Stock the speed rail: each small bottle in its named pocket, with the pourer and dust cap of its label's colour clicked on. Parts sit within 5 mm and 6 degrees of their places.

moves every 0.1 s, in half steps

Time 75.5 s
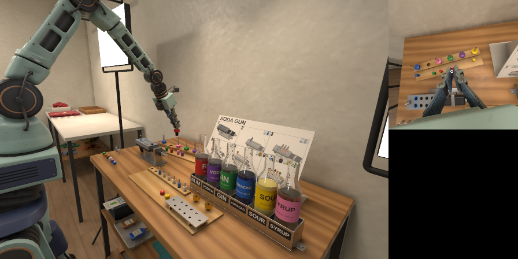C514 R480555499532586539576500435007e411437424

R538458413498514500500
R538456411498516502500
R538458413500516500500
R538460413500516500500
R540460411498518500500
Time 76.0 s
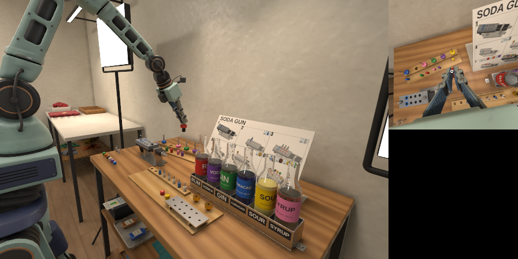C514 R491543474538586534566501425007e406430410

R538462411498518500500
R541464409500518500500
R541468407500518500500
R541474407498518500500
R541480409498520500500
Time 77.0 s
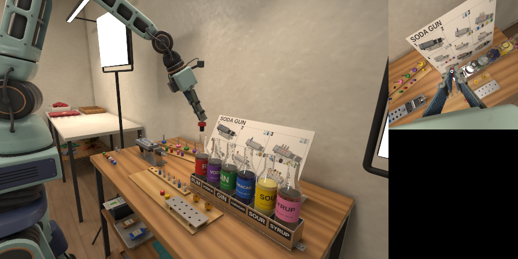C514 R510532430546587520540500409007e403427399

R506500485500504500500
hold
hold
hold
hold
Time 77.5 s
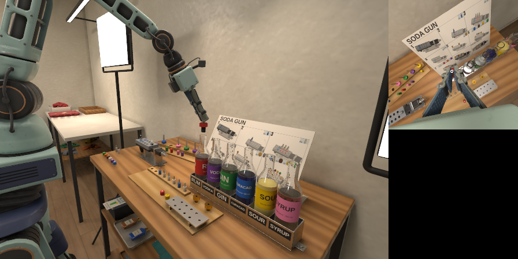C514 R511532428546587519539500408007e404427398

R500508502
R498516502
R498520502
R498520500
R500526500
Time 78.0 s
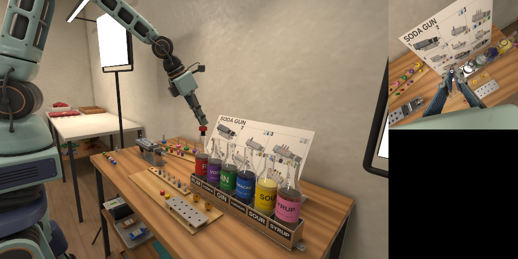C514 R510536428546587519539500408007e405428399

R500532500
R500522500
hold
hold
R500500500
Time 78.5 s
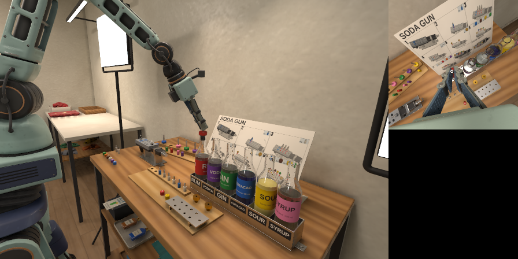C514 R510540428546587519539500408007e408428399

R500504500
R500516500500500502500
R500528500499500506500
R498536500
R498542500497500508500
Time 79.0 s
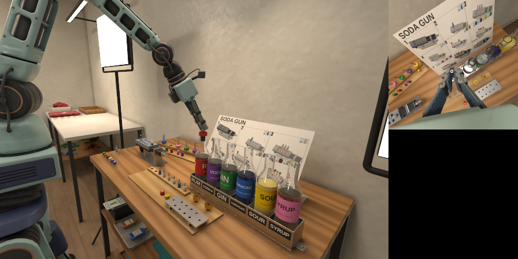C514 R510541428546587520539500408007e409429400

R498542502
R498540502
R498522500499500504500
R498502500500500500500
R498494502500500500500
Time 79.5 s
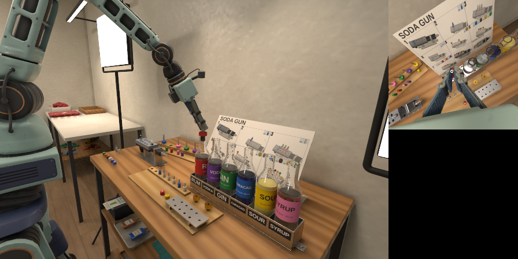C514 R510541428546587519539500408007e408429399

R500488500
R502486500
hold
hold
hold
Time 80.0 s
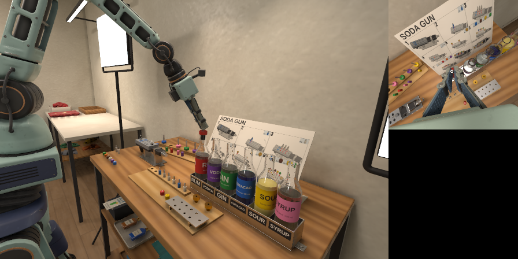C514 R510539428546587519539500408007e407428399

R498502500
R498508500500500500526
hold
hold
hold
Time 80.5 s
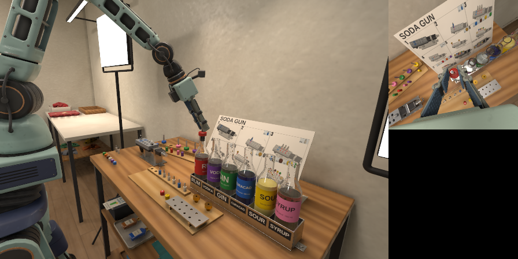C514 R510540428546587519539500408033e408428399

hold
hold
hold
R500502500
hold
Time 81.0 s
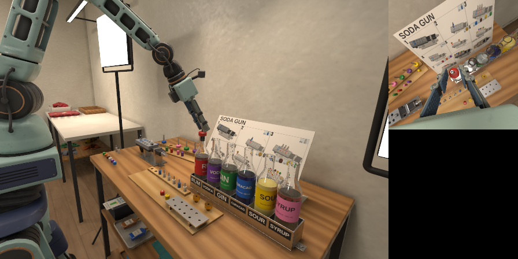C514 R510541428546587519539500408033e408429400

hold
hold
R490484496
R481470495
R460482500500498498500
R446508512500496500500
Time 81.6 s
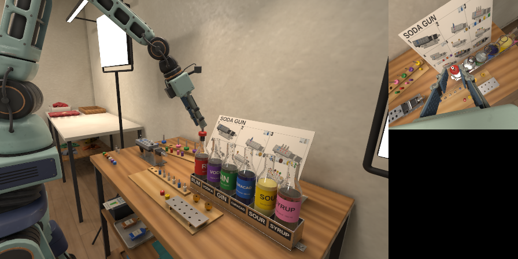C514 R506537428546586520539500408033e402427398

R443522540500490500500
R447524569500484500500
R452526588500480500500
R456526598500478502500
R460528601500478502500
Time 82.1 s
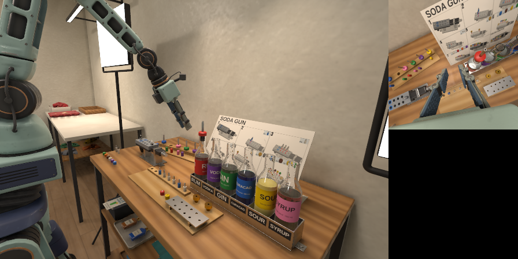C514 R493542444544586525550500414033e400426400

R462530603500478500500
R464530602500478500500
R464530602502478500500
R464530604502480500500
R464530602500480500500
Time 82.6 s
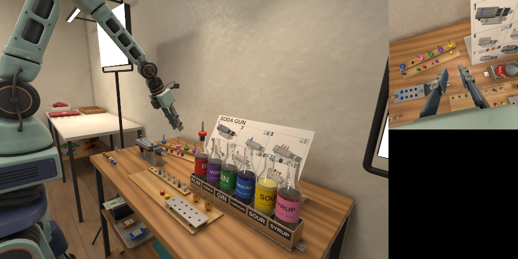C514 R482552474537587534568500427033e406430411

R464530602500480500500
R464530602502482500500
R464532602502482500500
R462532601502484500500
R462532603502484500500e500534565
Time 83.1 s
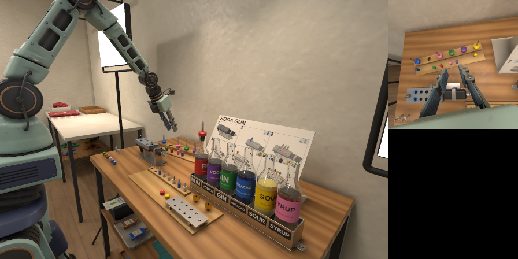C514 R473559499531587539578500438033e410438427

R462530601500484500500e498538566
R464530600500486500500e498540562
R466530600502488500500
R464532602502486500500
R462530599502488498500
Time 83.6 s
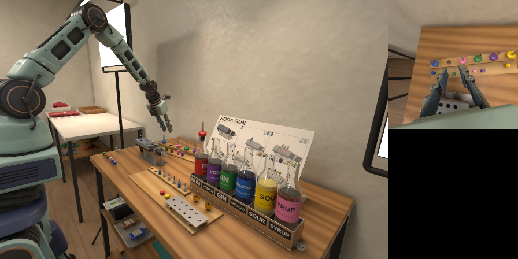C514 R463568526525587542586500449033e408449445

R462530597502488498500
R462530597502488500500
R473526583500492500500
R480518562502494500500
R489508533
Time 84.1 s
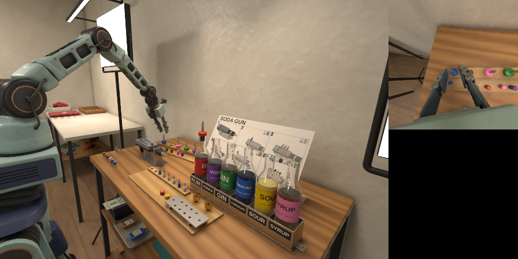C514 R454576552521587545591500458033e406463458

hold
R500498500
hold
hold
hold
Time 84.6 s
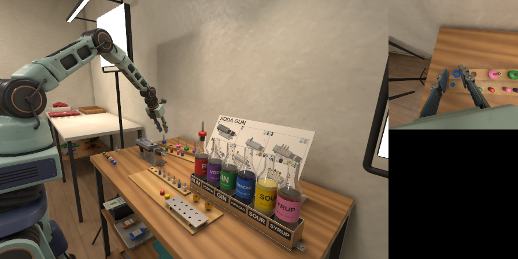C514 R454576554520587546591501458033e406464459

R502518500
R502536500
R502546500
R500546500
R498540500
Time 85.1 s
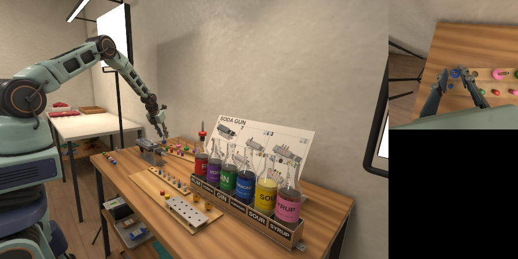C514 R454585554520587546591501458033e408469461

R498530500
R500516500
hold
hold
R500500500498500500466
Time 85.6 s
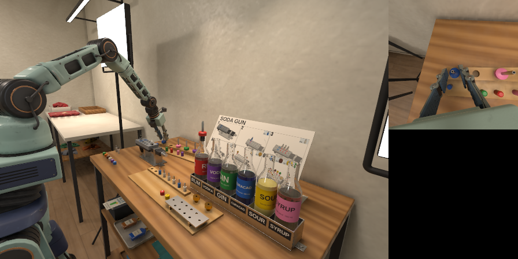C514 R454589554520587546591501458033e409471462

hold
hold
hold
hold
hold
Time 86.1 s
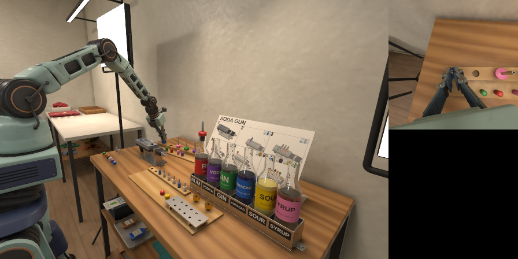C514 R454589554520587545591500458008e408472463

hold
hold
R500478500
R500458498
R506444489
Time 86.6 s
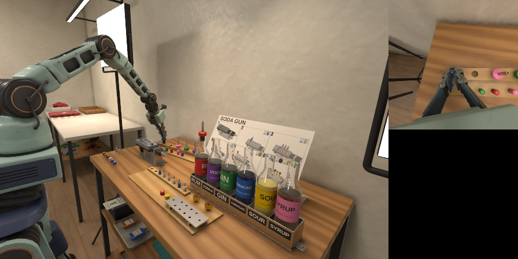C514 R454583553520587545591500458007e407469461

R514442476500502500500
R530444452500506500500
R543448430500508500500
R551456417500510500500
R552462415500510500500
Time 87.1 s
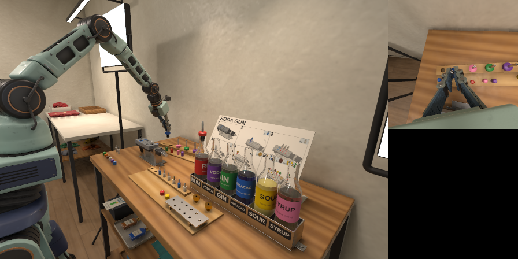C514 R464570537524586545588500453007e409455450

R552464415498512500500
R554464413498514500500
R554464413498514502500
R554466413500512502500
R554464413500514500500
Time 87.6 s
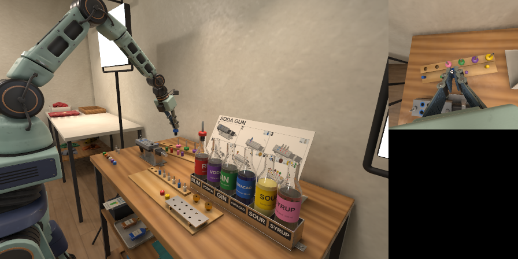C514 R478560513528587541582501443007e413444435

R552464413500514500500
R552464413498514500500
R552466413498514500500
R552466415500516500500
R552464415500516500500
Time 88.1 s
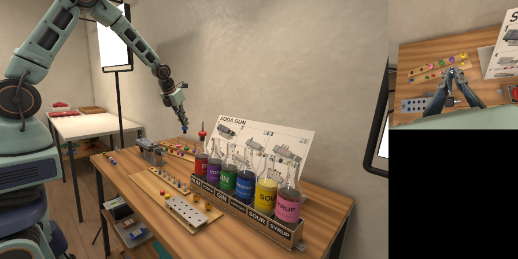C514 R492550490534586537573501432007e414437421

R554464411498516500500
R552466411498516500500
R552466413500516500500e492488472
R552466413500516500500e494490475
R552468413498516500500
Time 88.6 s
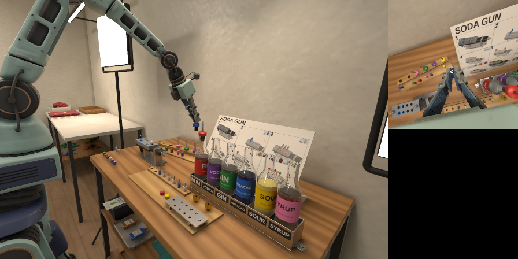C514 R506540466539586531562500422007e412433411

R552468411498518500500
R550470413500518500500
R551472409500516500500
R553474407500516500500
R553476407500518500500
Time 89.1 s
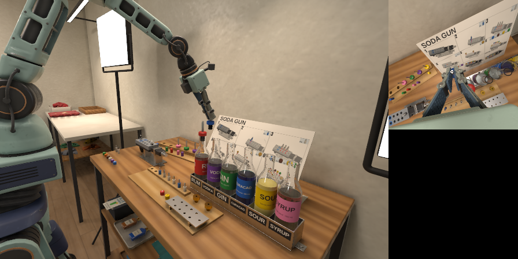C514 R520533441543587525549501413007e413432405

R549482408498518500500
R549486406498516500500
R547492404500516500500
R548496402500516498500
R546500402500516498500
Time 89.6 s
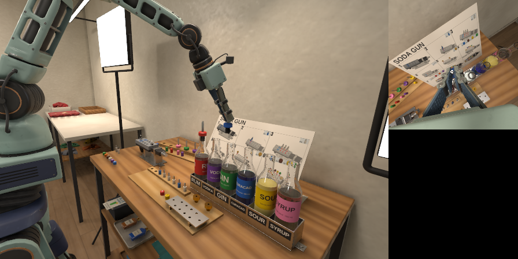C514 R533530415547587518535500406007e419433399

R543504406500516500500
R540506411500514500500
R537508417498514498500
R531508432498510498500
R522508451500508500500
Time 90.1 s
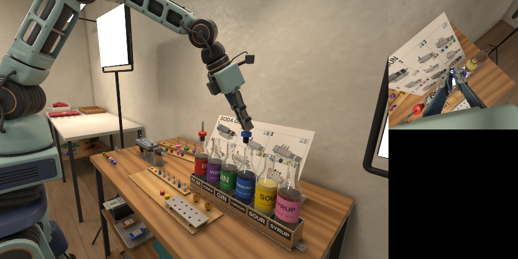C514 R543532394548587512524500403007e427437394

R513504470
R504502486
R501500496
hold
hold
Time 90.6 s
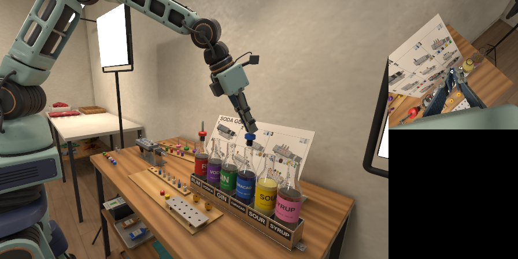C514 R544533391548587512523500403007e429438393

R500508500
R498514500
R500518500
R500520500
R500528500
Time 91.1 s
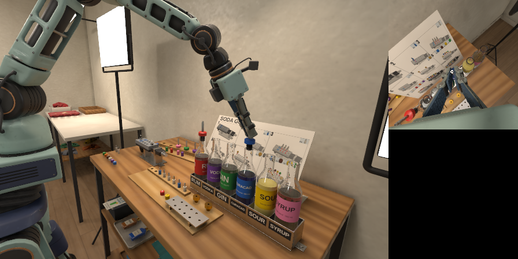C514 R544536391548587512523500403007e430439393

R500532500
R500520500
hold
hold
R500500500
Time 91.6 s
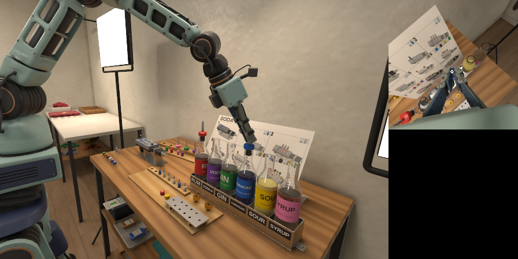C514 R544540391548587512523500403007e431440392

R500504500
R500516500500500502500
R500528500497500504500
R500538500497500506500
R500544500499500508500
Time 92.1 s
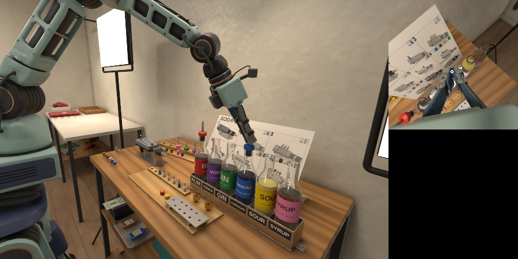C514 R544541391548587511523500403007e432441393

hold
R498540500
R498522500499500504500
R500504500500500500500
R500494498
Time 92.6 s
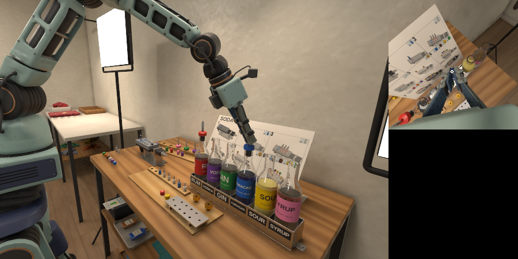C514 R544541391548587511523500403007e431441393

R500488498
hold
R500488502
hold
hold
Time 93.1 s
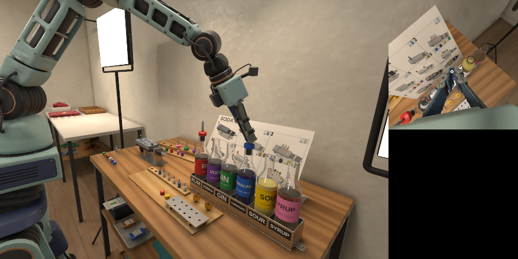C514 R544540391548587511523500403007e431440393

hold
R498502500
R498508500500500498526
hold
hold
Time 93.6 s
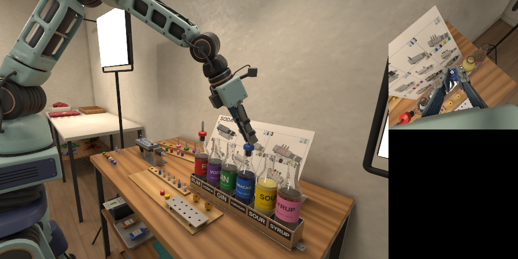C514 R544540391549586511523500403024e431440392

hold
R500504500
hold
hold
hold
R494476499500502500500
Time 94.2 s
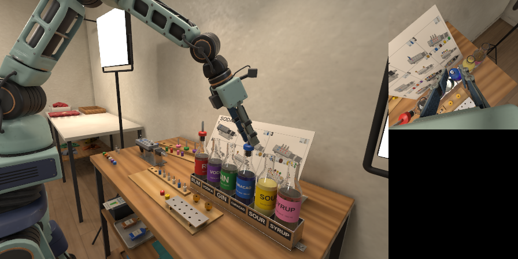C514 R544541391549587511523500403033e431440392

R488452502
R474444514
R463456531500498500500
R457474558500494500500
R452492584500488502500
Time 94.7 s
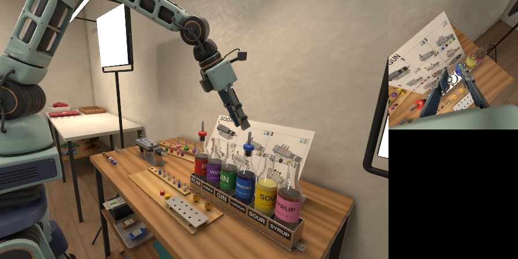C514 R536529397549586512524500403033e421434395

R454506600500486502500
R457512605500484502500
R459516605500484500500
R462520603502484500500
R464524602502484500500
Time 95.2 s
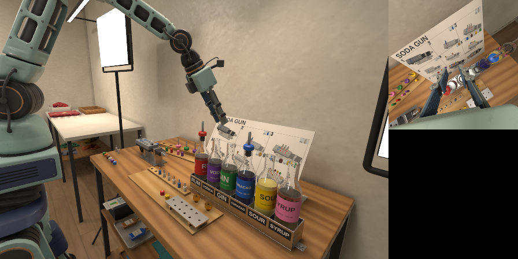C514 R525533425547586519537500407033e414431401

R464526604500484500500
R466528602500484500500
R466532604500484502500
R472536601500484502500
R474540601502484500500
